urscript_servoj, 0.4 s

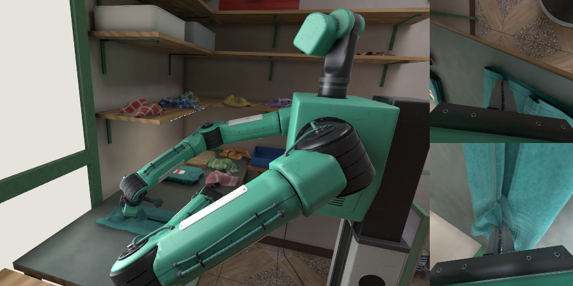R joints 75 -3 -104 59 51 -88 49, 700 11 841, 38 -44 -81, -27 79 -55, 3. L joints 57 29 -98 119 36 -53 103, 410 -49 822, 20 -53 -82, 0 84 -54, 3. Torso joints 681. Base. Camera 183 726 1387, 25 -93 -28, -96 -28 5
servoj([1.3118, -0.0555, -1.8182, 1.0376, 0.8983, -1.5376, 0.8528]) # right
rq_move(247) # right
servoj([0.9944, 0.5093, -1.7018, 2.0708, 0.6284, -0.9307, 1.8022]) # left
rq_move(249) # left
set_torso([0.681])
set_base([0.000, 0.000, 0.0000])

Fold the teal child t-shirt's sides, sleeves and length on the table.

servoj([1.3132, -0.0531, -1.8176, 1.0402, 0.8985, -1.5385, 0.8514]) # right
rq_move(255) # right
servoj([0.9930, 0.5054, -1.7011, 2.0674, 0.6279, -0.9308, 1.8024]) # left
rq_move(255) # left
set_base([0.000, 0.000, -0.0001])
